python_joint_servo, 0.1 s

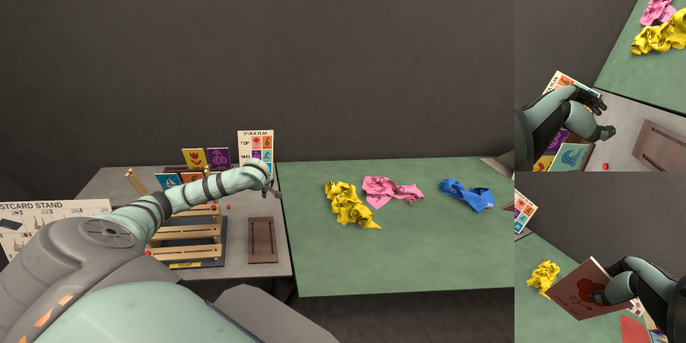R joints 65 95 -32 110 118 -83 48, 451 -330 579, 16 5 -99, 95 25 17, 3, tips 13 31 105, 21 46 106, 6 47 106. L joints 28 42 -35 117 57 -108 90, 448 202 231, -3 2 -100, -99 -10 2, 30, tips 13 -18 104, 20 -61 106, 5 -61 105. Torso joints 411. Base. Head 28 44. Camera 69 38 746, 63 34 -70, 47 -88 0
right.servo_j([1.135, 1.652, -0.560, 1.923, 2.053, -1.442, 0.837])
right.gripper.move(0.003)
right.move_thumb(0.013, 0.031, 0.105)
right.move_index(0.021, 0.046, 0.106)
right.move_middle(0.006, 0.047, 0.106)
left.servo_j([0.487, 0.730, -0.605, 2.045, 0.991, -1.885, 1.567])
left.gripper.move(0.030)
left.move_thumb(0.013, -0.018, 0.104)
left.move_index(0.020, -0.061, 0.106)
left.move_middle(0.005, -0.061, 0.105)
torso.move(0.411)
base.move(0.000, 0.000, 0.000)
head.move(0.489, 0.772)

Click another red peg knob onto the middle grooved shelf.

right.servo_j([1.137, 1.651, -0.561, 1.922, 2.053, -1.444, 0.838])
right.gripper.move(0.000)
right.move_thumb(0.014, 0.035, 0.104)
right.move_index(0.020, 0.044, 0.105)
right.move_middle(0.006, 0.045, 0.105)
left.servo_j([0.468, 0.828, -0.574, 2.051, 1.053, -1.703, 1.328])
head.move(0.487, 0.772)
